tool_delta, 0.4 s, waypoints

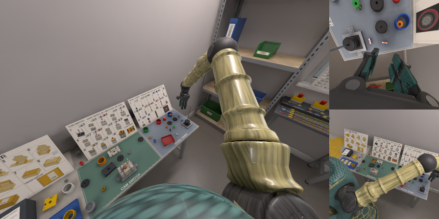R 179 698 838, 0 100 0, -24 0 97, 38. Base. Camera 838, 0 66 75, 100 0 0

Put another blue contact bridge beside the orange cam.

R506499506500500450500 B500500500
